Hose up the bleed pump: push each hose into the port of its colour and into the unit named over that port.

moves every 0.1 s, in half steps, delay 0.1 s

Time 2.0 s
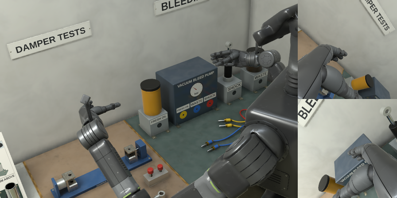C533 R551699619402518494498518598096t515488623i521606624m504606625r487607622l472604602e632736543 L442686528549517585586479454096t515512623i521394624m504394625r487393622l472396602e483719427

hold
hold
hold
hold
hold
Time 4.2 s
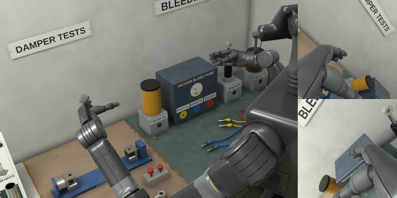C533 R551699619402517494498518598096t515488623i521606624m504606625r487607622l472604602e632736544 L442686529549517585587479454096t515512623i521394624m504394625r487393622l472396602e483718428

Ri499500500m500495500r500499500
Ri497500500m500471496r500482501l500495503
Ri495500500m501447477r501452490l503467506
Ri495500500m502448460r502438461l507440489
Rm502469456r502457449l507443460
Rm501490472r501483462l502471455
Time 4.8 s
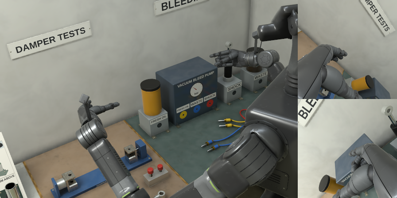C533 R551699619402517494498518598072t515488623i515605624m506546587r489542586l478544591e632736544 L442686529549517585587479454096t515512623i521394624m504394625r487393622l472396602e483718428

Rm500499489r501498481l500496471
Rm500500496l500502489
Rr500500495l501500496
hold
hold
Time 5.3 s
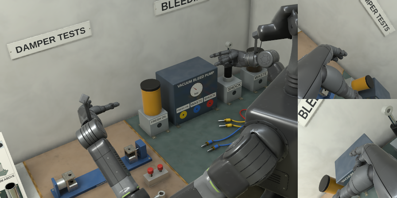C533 R551699619402517494498518598072t515488623i515605624m506544574r490540566l479539560e632736544 L442686529549517585587479454096t515512623i521394624m504394625r487393622l472396602e483718428

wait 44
R500502496t500503501i500492502
R499510490502498498500t500508502i500486502
R499526478505496495500t500511501i500484497
R498544466507492489500t500512500i500488493
R499560456510488483500t500509498i500490486
R498568449513484479500t500509493i501489486
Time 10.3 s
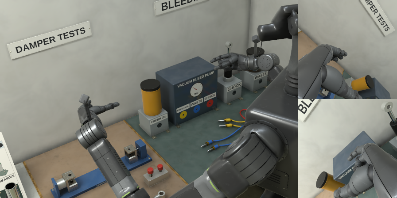C533 R551706615403523492495515599049t515501624i515585620m506544574r490540566l479539560e635737538 L442686529549517585587479454096t515512623i521394624m504394625r487393622l472396602e483718428

R496574447515482476500t500512486i501490490
R496574447515480472500t500511485i501490496
R496574447518480470500t500510489i501491499
R496572449518478468500t501510495i501495500
R494572449518478468500t502510498i501495500
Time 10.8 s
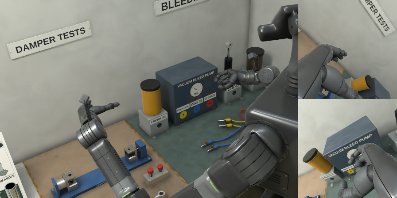C533 R551725602412545482482504598024t516518608i517569608m506544574r490540566l479539560e645735531 L442686529549517585587479454096t515512623i521394624m504394625r487393622l472396602e483718428

R494570449518476468500i500499500
R492572447520476468500t500504498i501492497m500500499r500501499l500500498
R494572447520478468500t499498500i500498500m500500501r500501500l500500499
R494574447518478470500t500501500m500500501
R494576449518480470500t501503500r500500501
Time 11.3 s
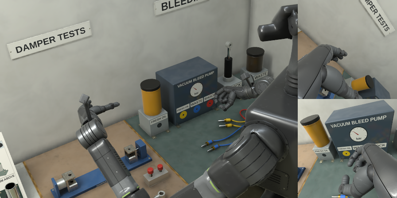C533 R550743589432569476464496593013t517525606i518564607m506544574r490540565l478539559e650733529 L442686529549517585587479454096t515512623i521394624m504394625r487393622l472396602e483718428

R494580451517480472500i500497499
R494580453515482474500t501513495i502487494m500500497r500500498l501501499
R495584455513486479500t500501500i500501500m500499500r501500500l501500501
R495582459510488483500m500500501r500500501
R498576466r500500501l500500501
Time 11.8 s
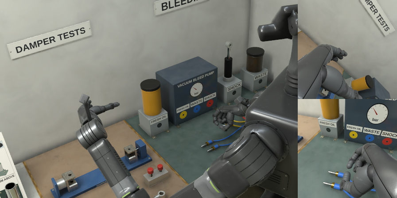C533 R549764578452585477450494586003t518533605i518560606m506543573r490540565l479539559e651734525 L442686529549517585587479454096t515512623i521394624m504394625r487393622l472396602e483718428

R498566469
R500546480
R499526488
hold
hold
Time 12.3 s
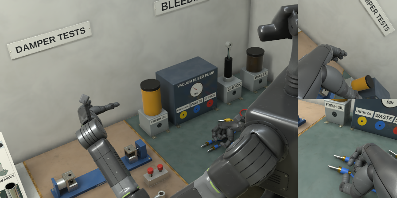C533 R549776573455586477447495585010t518530606i518565608m506544575r490540566l479539560e650735520 L442686528549517585587479454096t515512623i521394624m504394625r487393622l472396602e483718428

R500498500
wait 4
R500496500
hold
hold
hold
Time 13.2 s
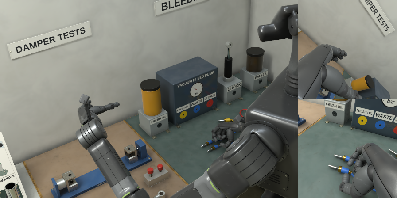C533 R549776573455586478447494585010t518530606i518565608m506544575r490540566l479539560e650735520 L442686528549517585587479454096t515512623i521394624m504394625r487393622l472396602e483718428

R498502498
R497508496500498498500
R495518495
R496524500500496500500
R496528503
R495524507
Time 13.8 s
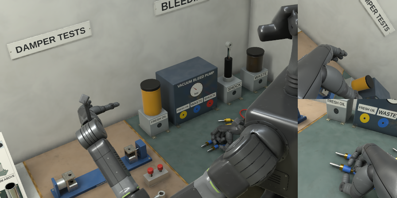C533 R548780573455586477446494584010t518530606i518565607m506544575r490540566l479539560e649736521 L442686528549517585587479454096t515512623i521394624m504394625r487393622l472396602e483718428

R495520505
R495508505
hold
hold
hold
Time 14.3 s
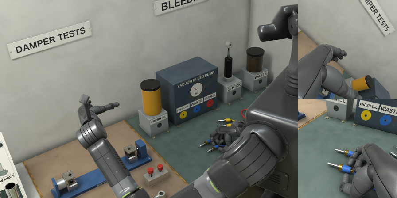C533 R547783573455586477446495584010t518530606i518565608m506544574r490540566l479539560e648736522 L442686528549517585587479454096t515512623i521394624m504394625r487393622l472396602e483718428

Rt500499501
hold
hold
R500502500
R500504500
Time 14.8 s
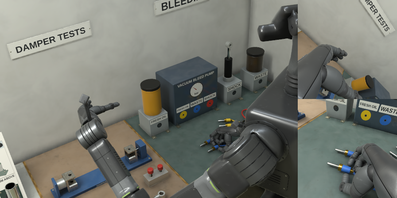C533 R547783574455586477446495584010t518529606i518565608m506544575r490540566l479539560e648736522 L442686528549517585587479454096t515512623i521394624m504394625r487393622l472396602e483718428

R500498500t499499501
hold
hold
hold
hold
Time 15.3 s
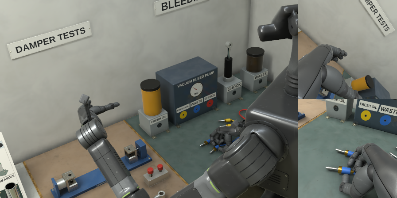C533 R547783574456586477446495584010t517529607i518565608m506544574r490540566l479539560e648736522 L442686528549517585587479454096t515512623i521394624m504394625r487393622l472396602e483718428

hold
hold
hold
Rt500500499
hold
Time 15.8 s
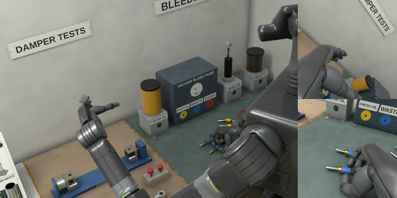C533 R547783574455586477446495584010t517529607i518565608m506544574r490540566l479539560e648736522 L442686528549517585587479454096t515512623i521394624m504394625r487393622l472396602e483718428

hold
hold
hold
R503498494t500501500i500498500
R505498491t500504500i500495500
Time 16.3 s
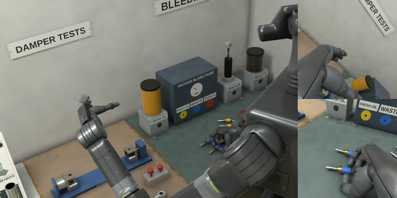C533 R547783574455586477446495584010t517529606i518565608m506544574r490540566l479539560e648736522 L442686529549517585587479454096t515512623i521394624m504394625r487393622l472396602e483718428

hold
R502498496t500504500i501495500
Ri501495500
Rt501504498i501494497m500500499
Rt502516491i503483489m500500497r500500497l500500498
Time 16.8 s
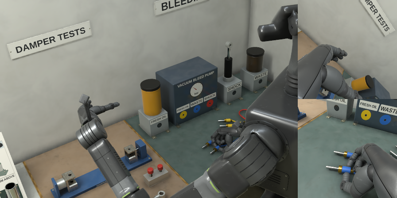C533 R548783572455586477446495584004t518532606i518560608m506544574r490540566l479539560e649736521 L442686528549517585587479454096t515512623i521394624m504394625r487393622l472396602e483718428

Rt504527482i506475480
Rt504529480i506474480m500500497r500500497l501500497
Rt503527481i505475482m500500497r500500497
Rt503523485i505478485m500500497r500500497l501501497
Rt502519488i504481488m500500497r500500497
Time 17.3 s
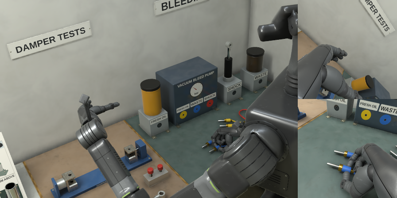C533 R548783572455586477446495584001t518535606i518559607m506544569r490540561l479540556e649736521 L442686528549517585587479454096t515512623i521394624m504394625r487393622l472396602e483718428

R500492500t501515491i503485491m500500497r500500497l500500498
R504480502t501513492i503486492m500500497l500500498
R509450507m500500497r500501497l500500498
R517420512
R528396521m500501497l500501498
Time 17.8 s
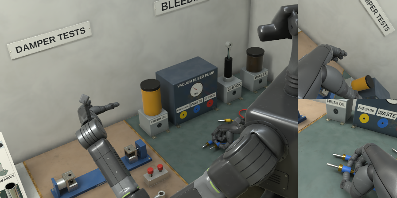C533 R549775574455586477446495584002t518534606i518558607m506544565r490541557l479540553e651734523 L442686528549517585587479454096t515512623i521394624m504394625r487393622l472396602e483718428

R540388533t502515491i503485491r499501499
R557390547500502500500t502518489i504483489
R572398557500506500500t502521487i504480487r500501499l500501499
R583412564500518498500t503524485i505478485r500502499
R588426569498528498500t503526482i506476482
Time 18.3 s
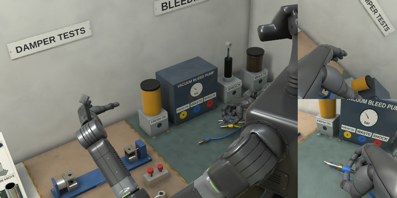C533 R564750585455587479450495586002t518534606i519558607m506545562r490542556l478542551e663724532 L442686529549517585587479454096t515512623i521394624m504394625r487393622l472396602e483718428

R592442573498538498500t503528479i506474479
R594454576498542498500i506474480
R594464576500548498500
R593472578500550498500
R590482575498552498500
